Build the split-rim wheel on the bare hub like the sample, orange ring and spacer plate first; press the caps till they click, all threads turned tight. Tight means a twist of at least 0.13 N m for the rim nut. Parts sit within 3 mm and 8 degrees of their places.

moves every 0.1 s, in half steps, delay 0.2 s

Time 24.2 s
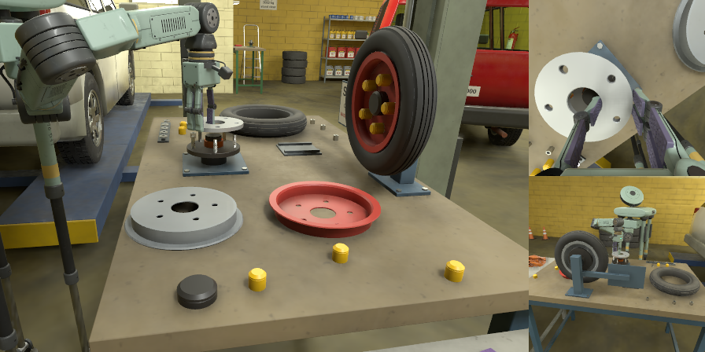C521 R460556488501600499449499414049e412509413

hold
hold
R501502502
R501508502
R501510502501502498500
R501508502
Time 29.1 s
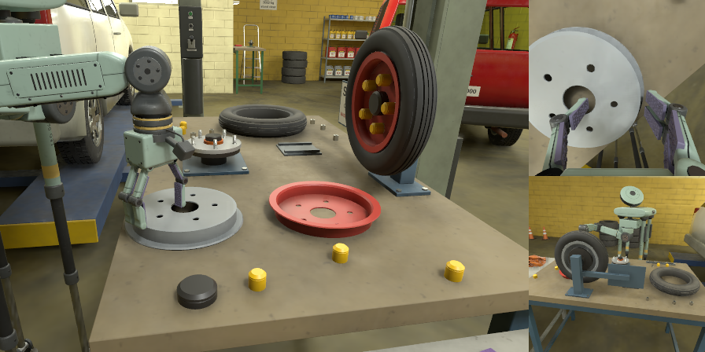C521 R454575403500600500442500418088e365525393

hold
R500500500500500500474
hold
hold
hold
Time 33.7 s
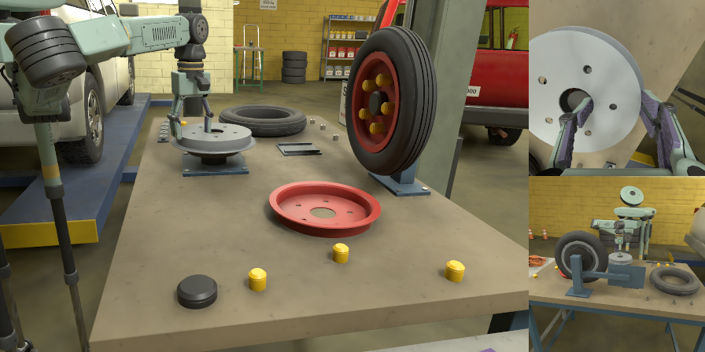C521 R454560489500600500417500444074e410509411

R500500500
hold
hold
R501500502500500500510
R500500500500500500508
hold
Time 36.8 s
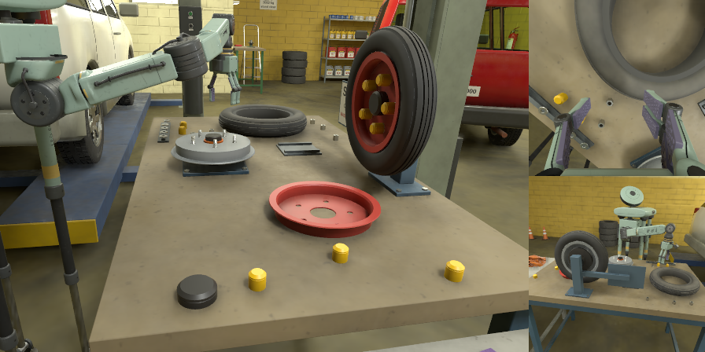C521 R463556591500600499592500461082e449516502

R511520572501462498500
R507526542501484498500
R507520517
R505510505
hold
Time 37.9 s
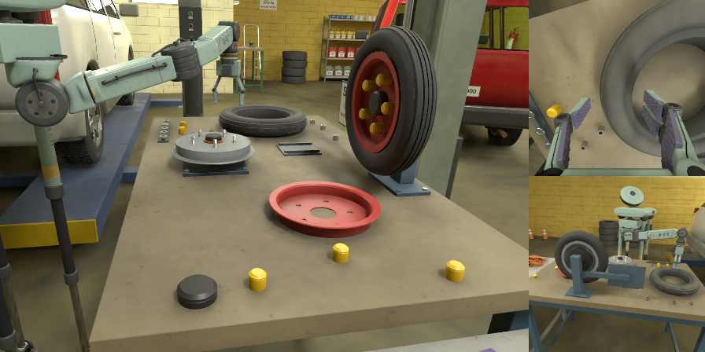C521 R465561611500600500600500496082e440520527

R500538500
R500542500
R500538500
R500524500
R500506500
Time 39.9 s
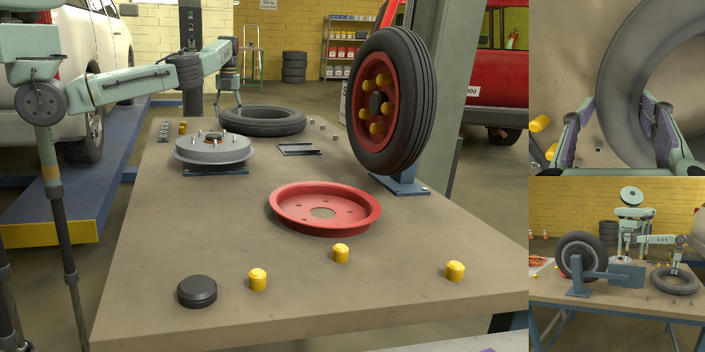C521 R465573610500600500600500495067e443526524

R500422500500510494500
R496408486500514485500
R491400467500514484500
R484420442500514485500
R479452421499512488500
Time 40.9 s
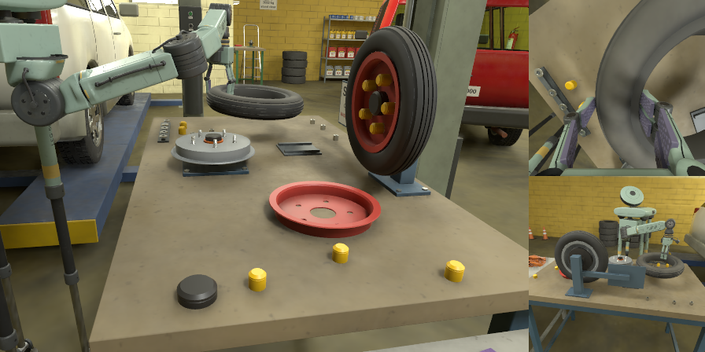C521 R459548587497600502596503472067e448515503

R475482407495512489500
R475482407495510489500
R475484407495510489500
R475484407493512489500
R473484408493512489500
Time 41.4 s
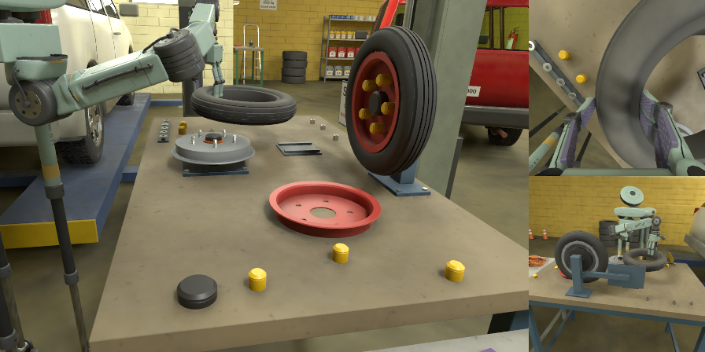C521 R452546562498600502592503461067e450513477

R475484407493512489500e469472415
R474484405493512489500e457462410
R474484405493512489500e454468413
R475488407493512489500e456482421
R478510417492512492500
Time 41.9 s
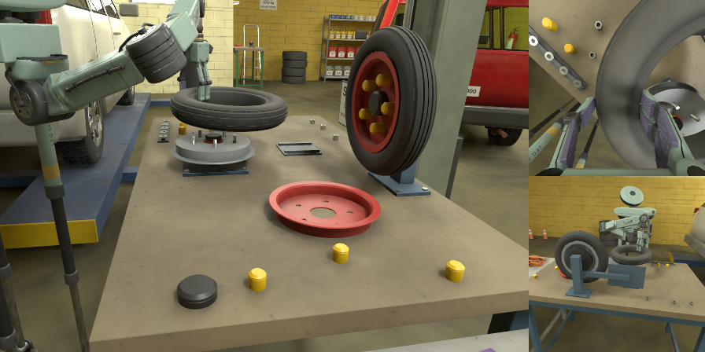C521 R445543537498600502586503449067e444511452

R481532429492512492500
R488540456492510492500
R495536481491508490500
R499522496
R499504498493500489500
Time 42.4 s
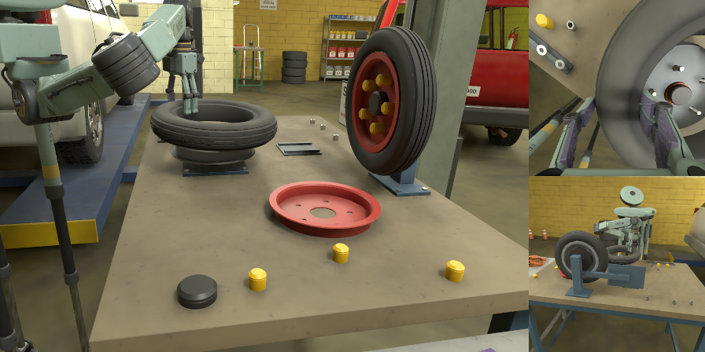C521 R440551519498600502579503439067e435515432

R499494498
hold
R500492500491500488500
R500490500488500487500
R499490498490500484500
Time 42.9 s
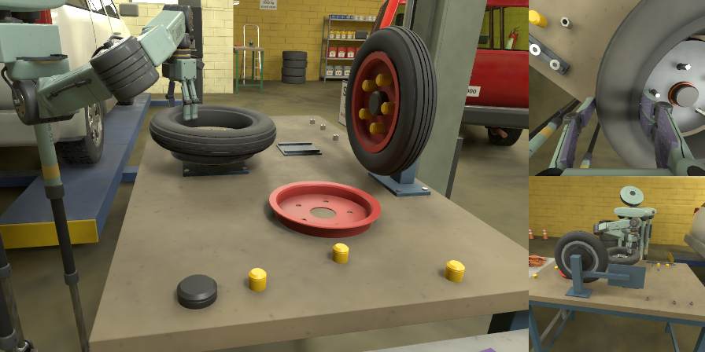C521 R440554519499600502579502438067e434516431

R499492498
R499492498491500490500
R500492500491500490500
hold
hold
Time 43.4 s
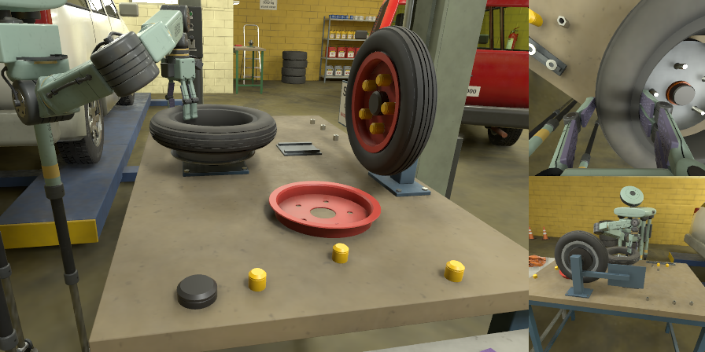C521 R440554519501600499578498438067e434515432

R499496498
R499502496491500488500
R497506497
R497506497492500488500
R498508499
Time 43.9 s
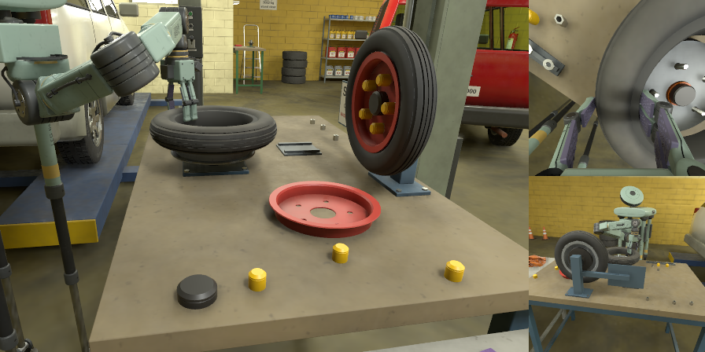C521 R440555519503600498579496438067e434515432

R499510498
R499512498
R499514498
R500518500
R500512500
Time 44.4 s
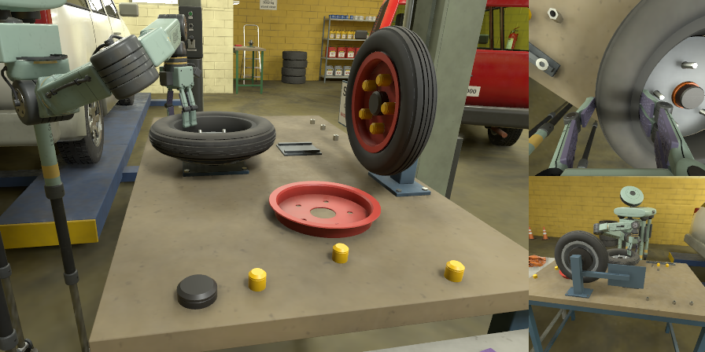C521 R439560519504600498578495438067e434516431

R500504500
R499500498
hold
hold
hold
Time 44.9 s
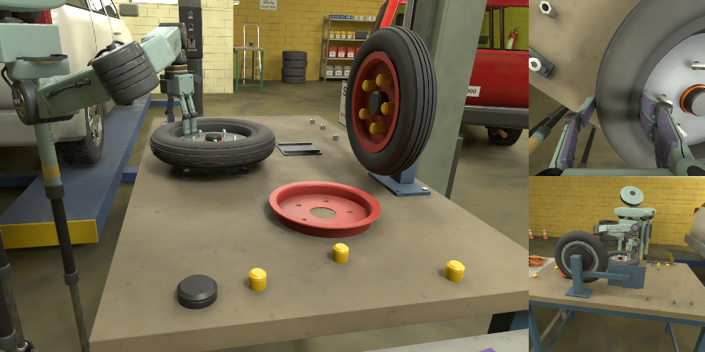C521 R439565519504600499579496438067e435518431

R502500499500498500510
hold
R500500500
hold
hold
hold
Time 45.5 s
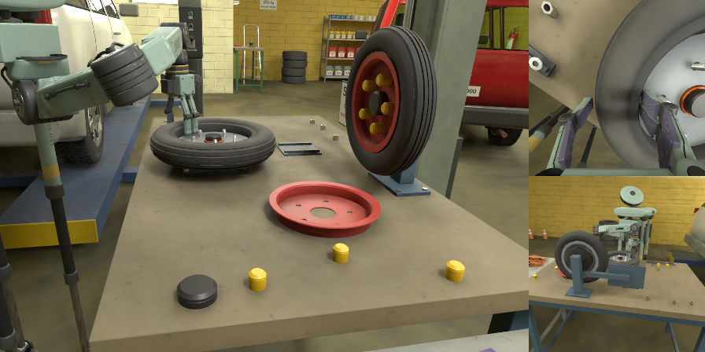C521 R440564519503600499579497439077e435519430

R500480500
R500456500e500486506
R500446500
R500454500
R500470500
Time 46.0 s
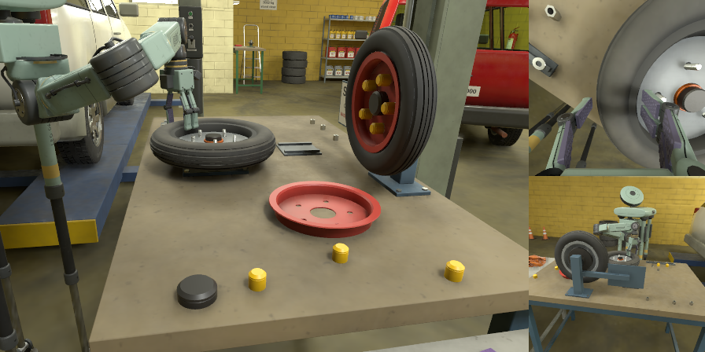C521 R440560519504600499579496439077e435517431

hold
hold
hold
R504476493500492500460
R512452482499484498460e480474489
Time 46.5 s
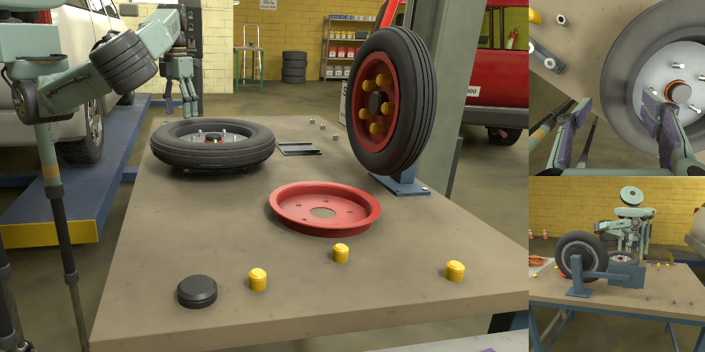C521 R440553519504600499579496439077e434514432

R531458454499482498460e461476465
R551474426500480500462e448492444
R561494413500480500500e444502438
R564506408499480498500e439498442
R564510408499480498500e445506449
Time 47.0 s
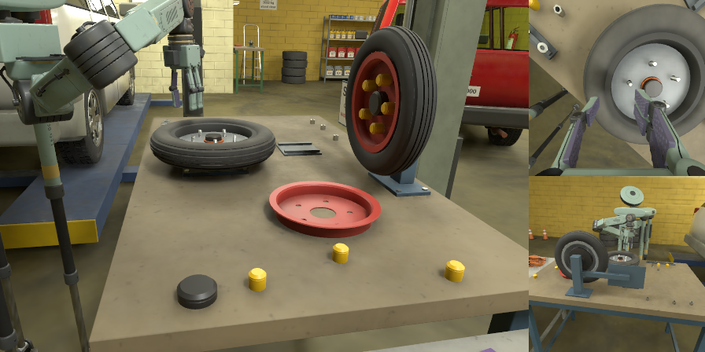C521 R448545507505600499587495452052e427511425

R564510408499480498500e447502458
R565512410499480498500e458510466
R565510410497480497500e467518470
R563510411497480497500e467502478
R561510411499480496500e472502483
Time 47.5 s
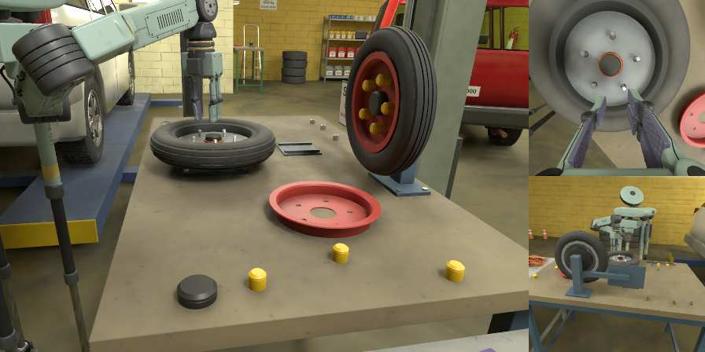C521 R465548482506600501595495469034e412512412

R562510409499480496500e486518485
R563512412499480496500e497524490
R563512412498480499500e497508495
R565510410497480497500e496490501
R565510410499480496500e505498503
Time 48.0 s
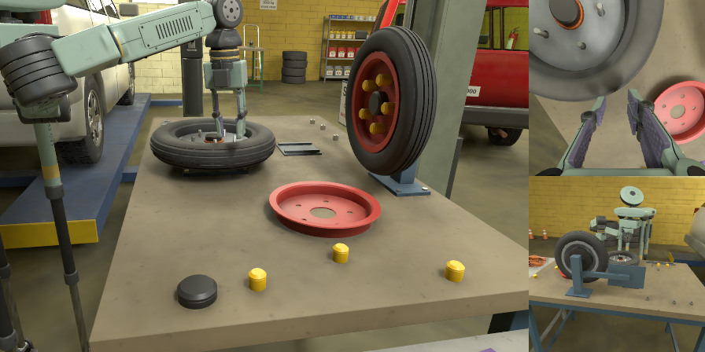C521 R483551457508600502599493488034e407516407

R563512412499480496500
R563514412497480497500
R561520417497480497500
R552546432497480497500
R540572450497480497500
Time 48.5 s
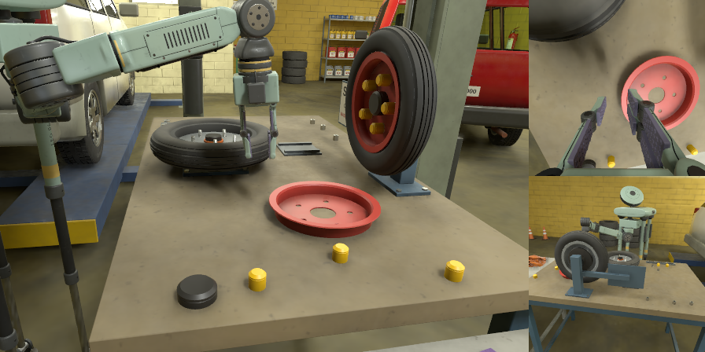C521 R500554432509600502599491507034e410518408

R524570475497486497500
R509552494
R501528502
R501512502
hold
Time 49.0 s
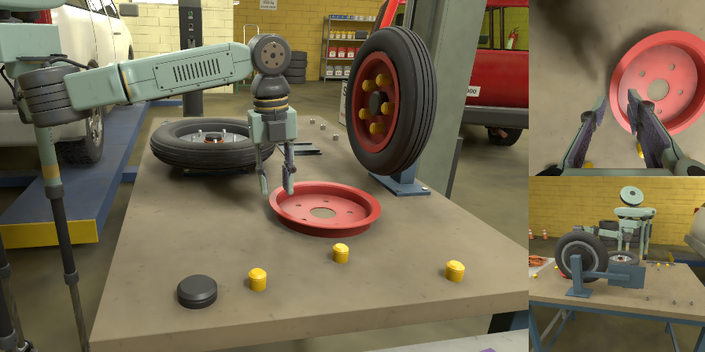C521 R507569422510599502598490518034e413526408

hold
hold
R501512502
R500526500
R500530500502498501500
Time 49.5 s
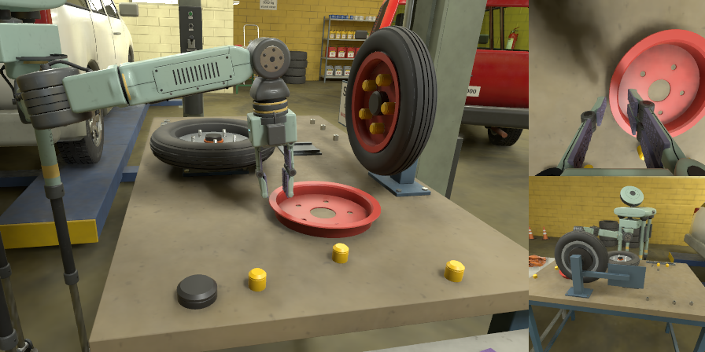C521 R507570423511599502598489518034e413527407

R500526500
R501524502500500500500
R500524500
R500524500
R500522500
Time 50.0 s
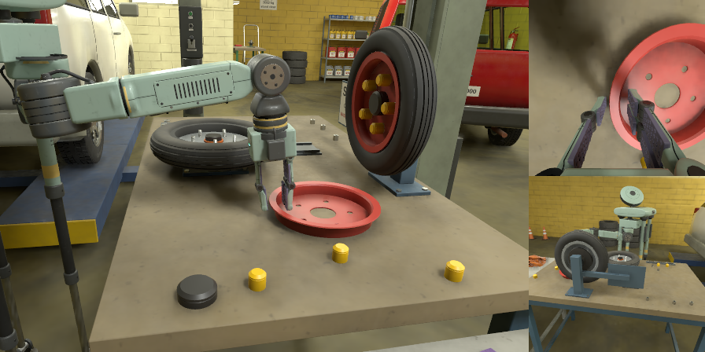C521 R507578423510599502598490519034e412531406

R500514500
hold
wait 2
R500502500500500500466
hold
hold
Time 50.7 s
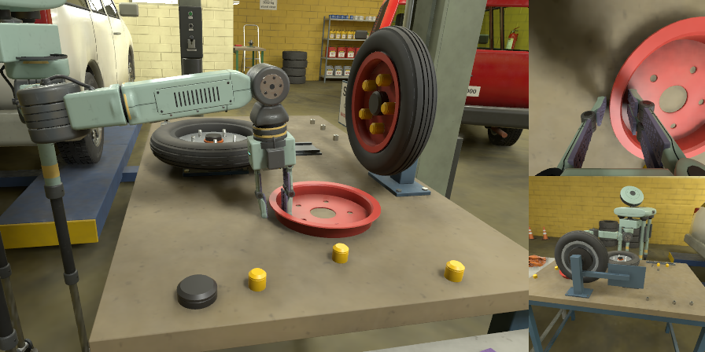C521 R507581423510599502598490519034e412533406

hold
hold
hold
hold
hold
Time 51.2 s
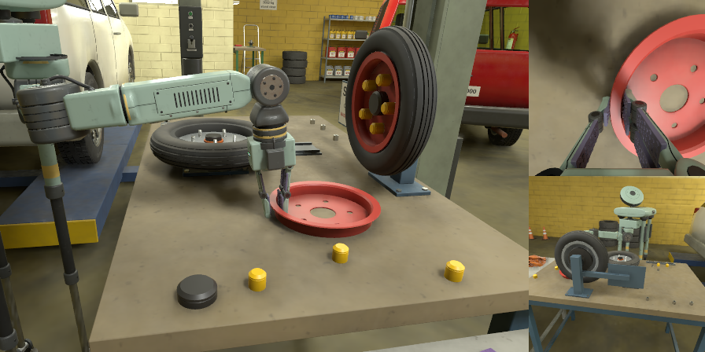C521 R507581422510599502598489518018e412533406

hold
R501498502500498494500
R501496502502498485500
R500494500504500478500
R501492498507500471500
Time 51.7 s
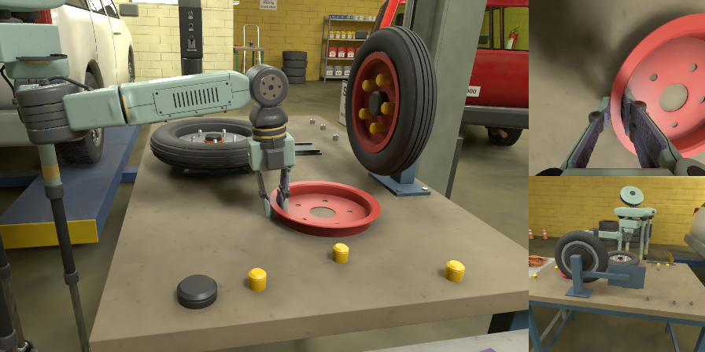C521 R507581423512599502598488518018e411533405

R502490499508500469500
R500488500506500469500
R500488500505500474500
R500490500504500482500
R502488499503500489500
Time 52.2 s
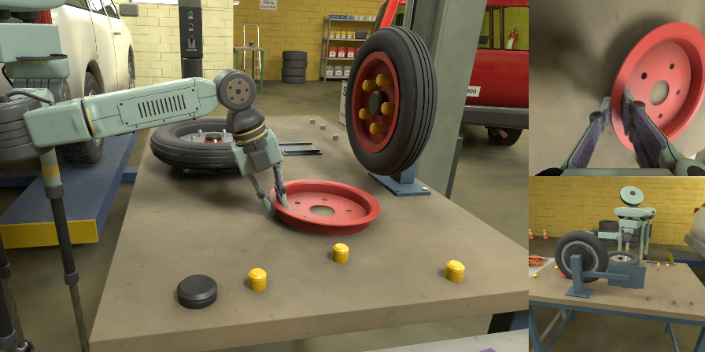C521 R507579423538592507591462517015e398539398

R500490500
hold
R500494500
hold
hold
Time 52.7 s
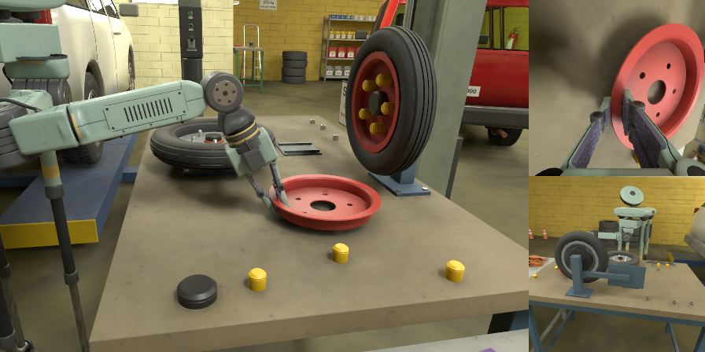C521 R507578423544590509588455516015e394541397

R497480503499496496500
R491460506499492496500
R486442510501484498500
R481430513500476500500
R478422516500474500500
R473420522500474500500
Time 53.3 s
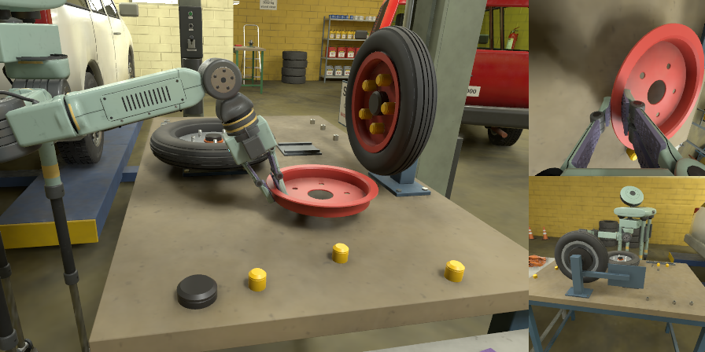C521 R506571424542590512587456523015e394538397

R467424530500472500500
R460434538498474501500
R455446547500474500500
R451456555500472500500
R446468560501472502500
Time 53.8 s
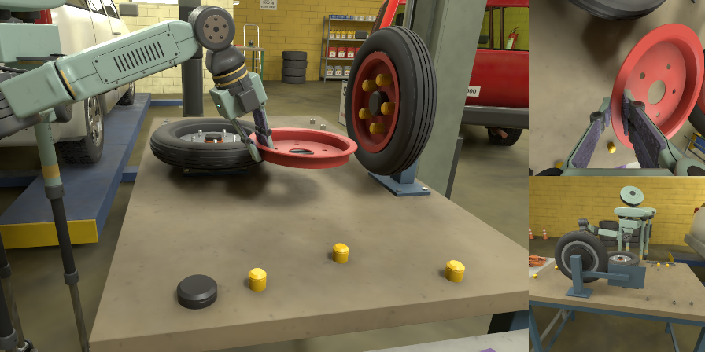C521 R497551431535591521579459546015e394529398

R444478563501472502500
R444486563500474500500
R443488565500474500500
R444492563501472502500
R443494565501472502500
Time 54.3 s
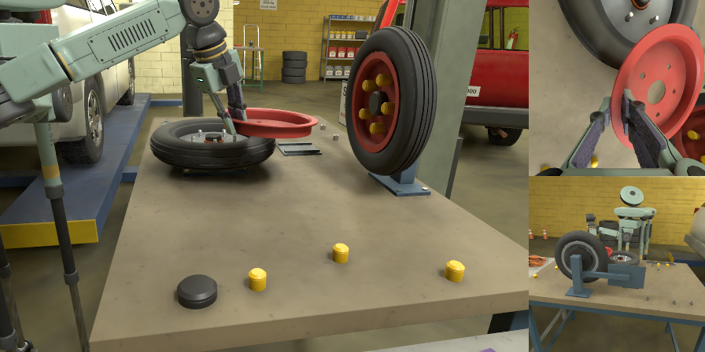C521 R481544449525593527564463568015e392526398

R444498567500472500500
R445502565500474500500
R444510563501472502500
R450518559501472502500
R463524545501476502500
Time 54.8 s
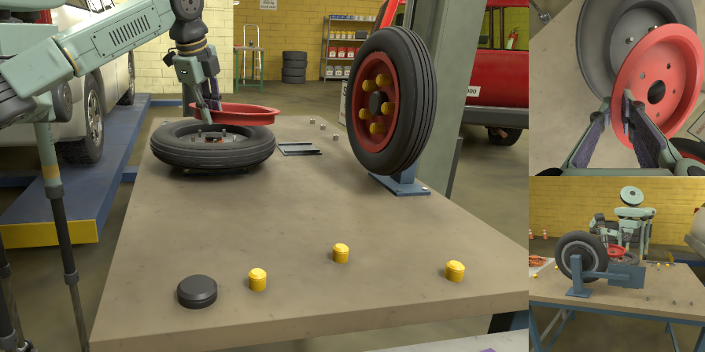C521 R467543465516594529546466582015e393526398

R478528527502484499500
R491520511504492499500
hold
R500500500
hold
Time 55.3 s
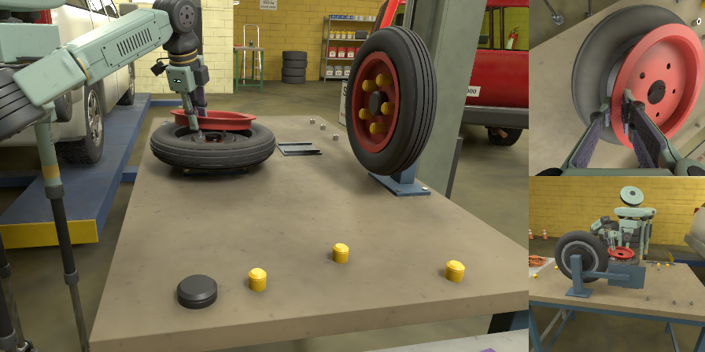C521 R459550476509595529530469590015e396529398

R500498500504500499500
hold
R500496500506500498500
R499502498
R499510498505498497500
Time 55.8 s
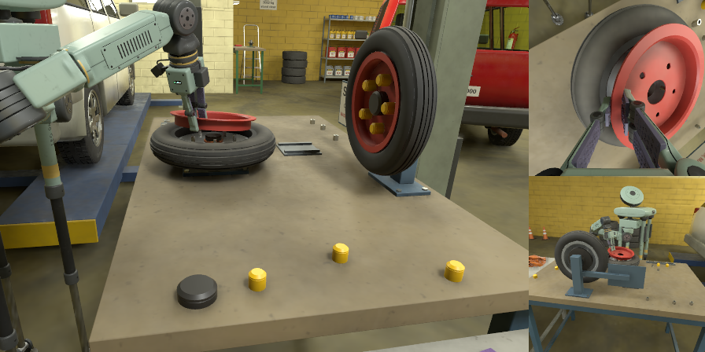C521 R459551476509595530530469590015e396530398

R500516500
R500514500
R500512500
R500510500
R500508500
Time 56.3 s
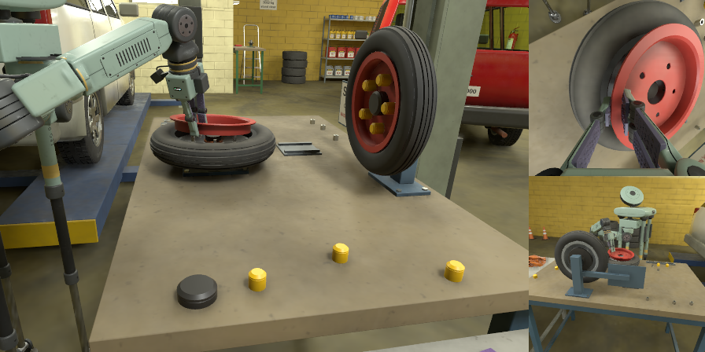C521 R459554475510594531529467590015e395533397

R498508501502500499500
hold
hold
hold
R499494502
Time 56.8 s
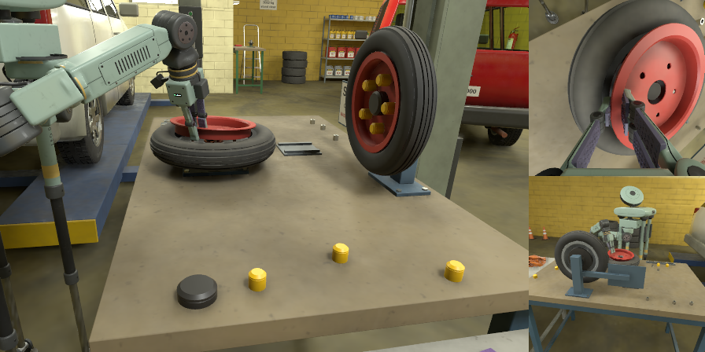C521 R459556475510594534530465589015e394536397

R499488502
R499486502499500498500
R498486501504502499500
hold
hold
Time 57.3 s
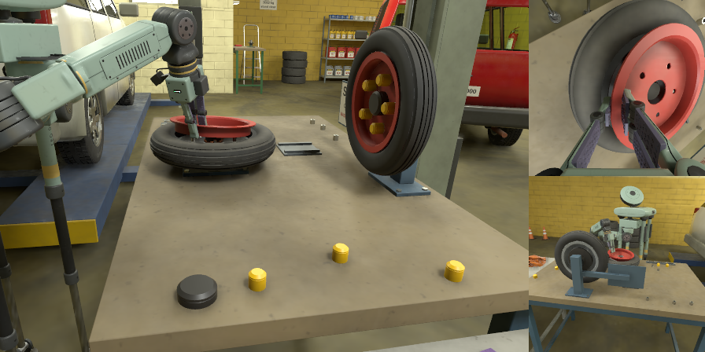C521 R459555475510595531530467590015e394534397

hold
R500498500500502500500
R500500500
R500500500501500498500
hold
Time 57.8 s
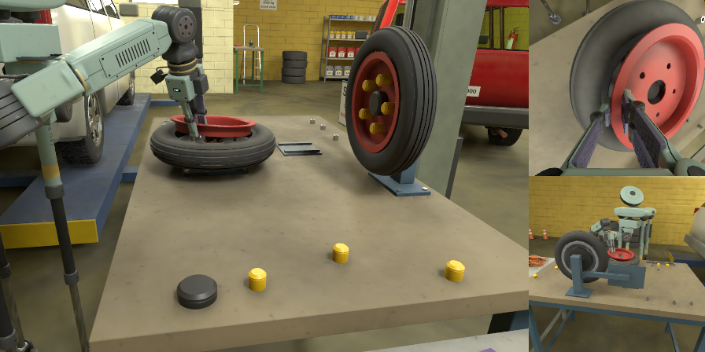C521 R458554475510595530531468589015e394533397

hold
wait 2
R499498502
R499502502
R500504500
R499506498
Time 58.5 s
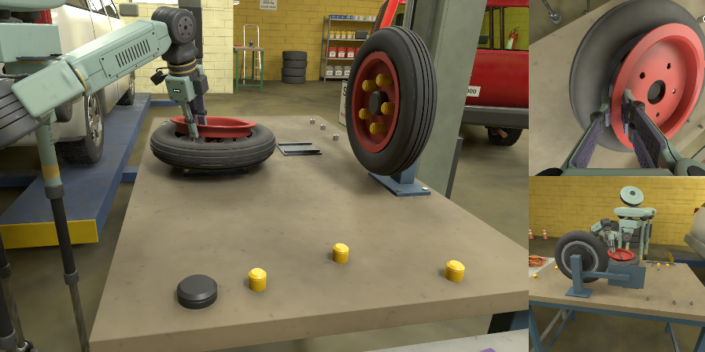C521 R458555476511595530531468590015e394533397

R500506500502500499500
hold
hold
hold
R498500501500500500521
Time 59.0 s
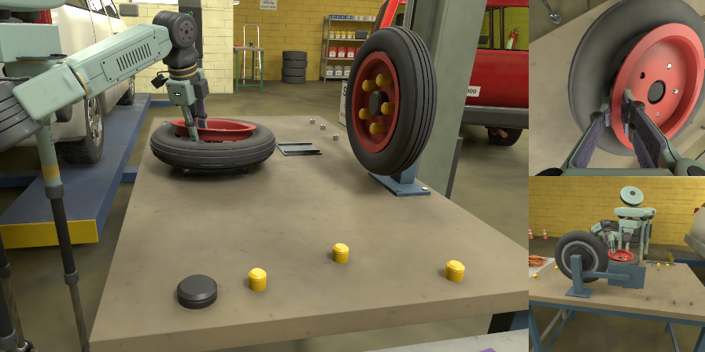C521 R459557476510595530531469590015e394534397

hold
hold
hold
hold
hold
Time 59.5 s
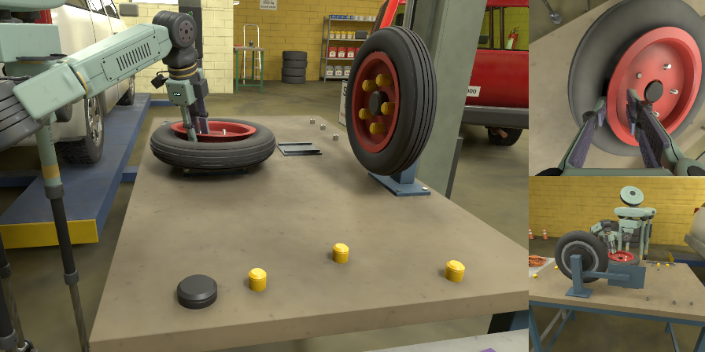C521 R458557476510595530531469590034e394534397

hold
R499496496
R498494492
R497490490
R498486492
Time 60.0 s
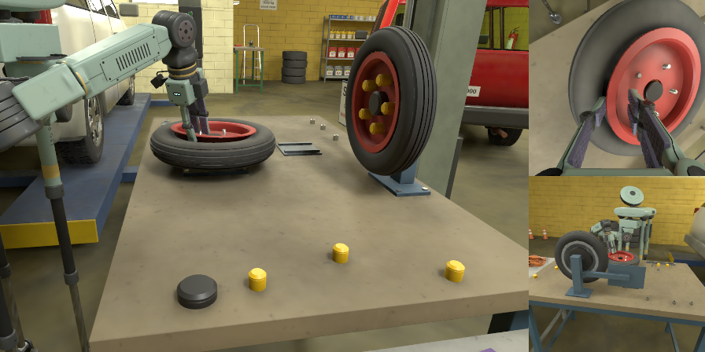C521 R458557475510595530531468590035e394534397

R498490494
hold
hold
hold
R493480514499504502500
R486462531497510505500
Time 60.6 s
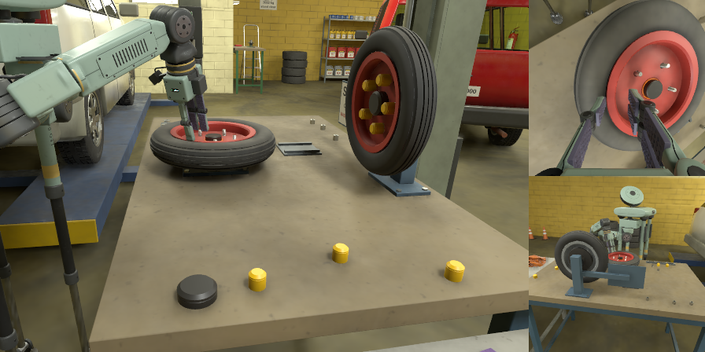C521 R458555474510595530531469590036e393533397

R471468555496518507500
R461484577496524509500e520436521
R456496589496526509500
R454500589496526509500
R454502591496526509500
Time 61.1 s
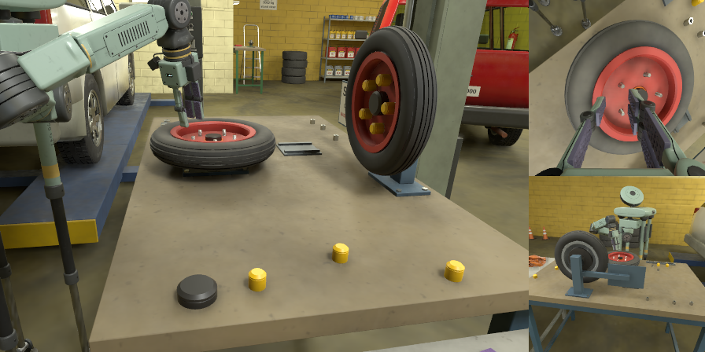C521 R452548485509596526544473586036e398521401

R454504591494526510500e553446550
R454504591494526508500e578476558
R454504591496526507500e594500566
R454502591496528507500e602508580
R454502589496528507500e589496590
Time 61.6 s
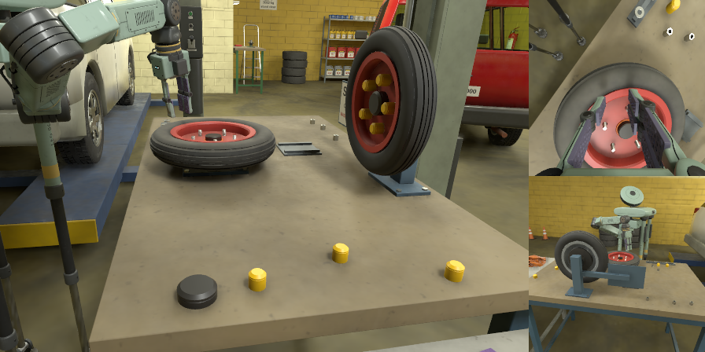C521 R440549510507598518565482573036e411507413

R455502593496526507500e584494604
R454504591494526508500e578498612
R454504591493528506500e569498618
R457506586495528503500e552496616
R458522582495528505500e547510614
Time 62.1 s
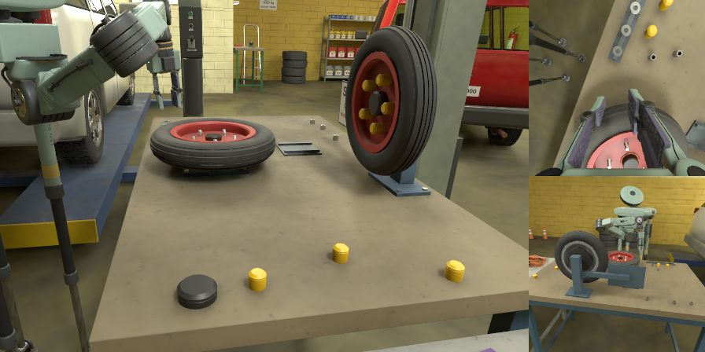C521 R427550535504599511583491555036e436506440

R465546570493526506500e534512594
R479572543495526503500e528530565
R491588519495526503500e527552538
R497578505495524503500e520544520
R500554500497518503500
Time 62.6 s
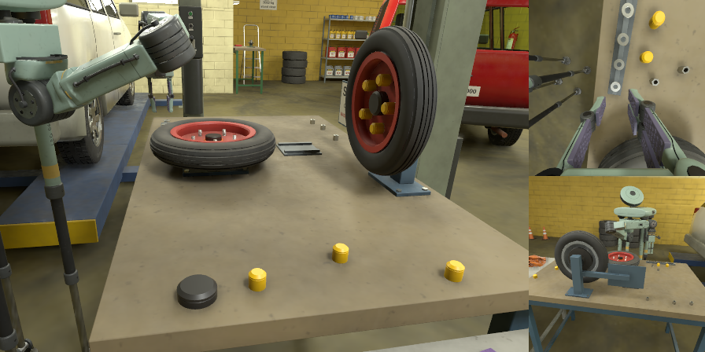C521 R417559554502600503594497533036e447508468

R499528498498510501500
R499512498
hold
hold
hold
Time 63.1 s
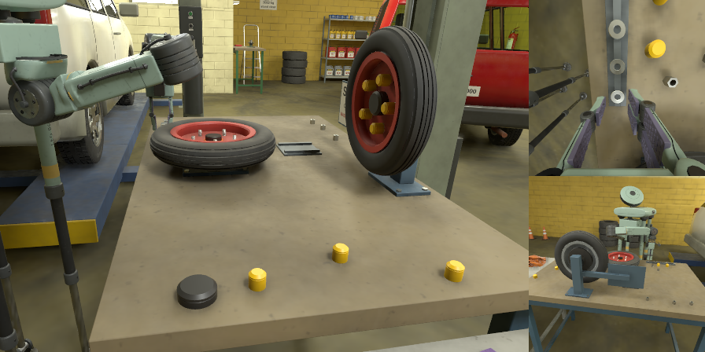C521 R417573555500600500598500519036e450515471

R500514500
R502528499
R502528499502500499500
R500520500
R500510500
hold
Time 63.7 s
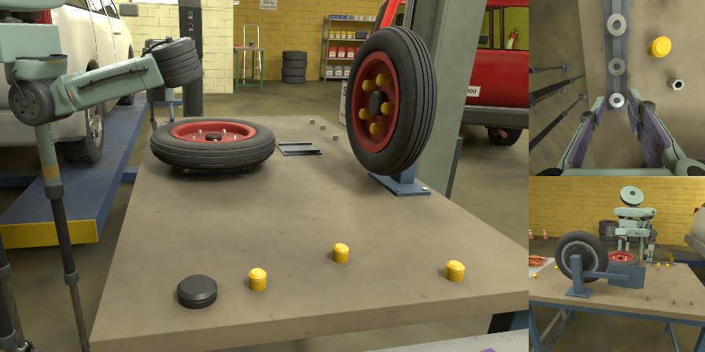C521 R417577555500600500598500520036e450517471

hold
hold
R500500500500500500484
hold
hold
hold
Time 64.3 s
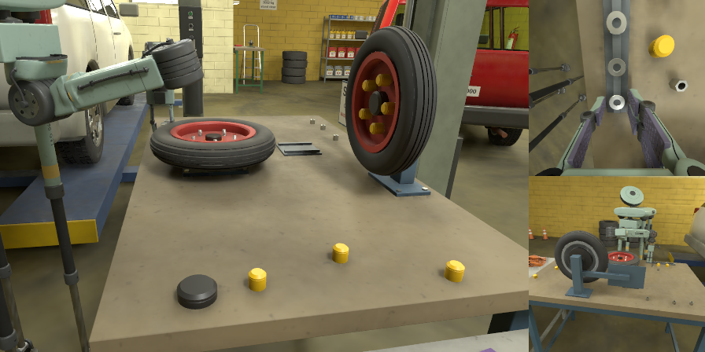C521 R417578555500600501598500520034e451517470

hold
hold
R500500500500500500493
R500500500500500500504
hold
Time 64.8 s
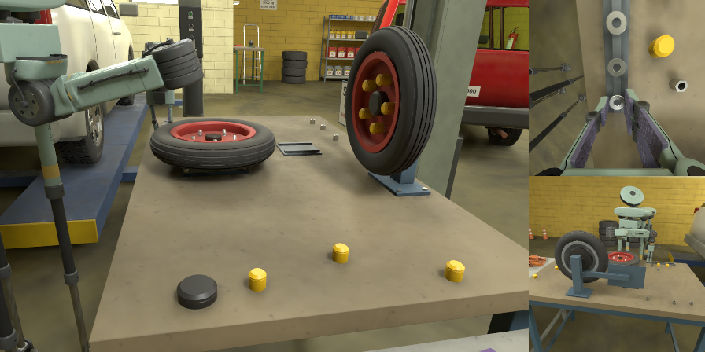C521 R417578555500600501598500520024e451517470

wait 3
R500472500
R500442500
R500418500
R503404497
R515406486
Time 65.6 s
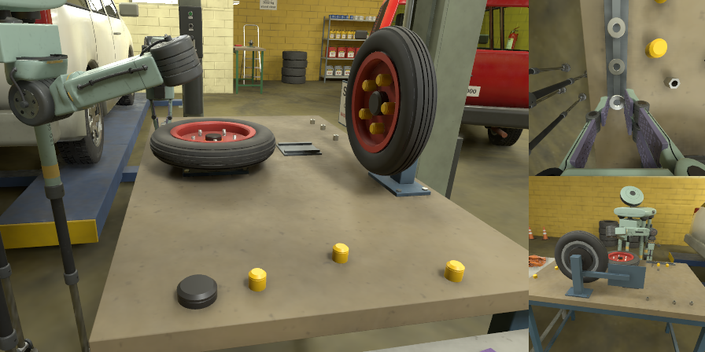C521 R417572555500600501598500520024e450515470

R530418473
R552446453
R568476438498498501500
R579494431
R577500432
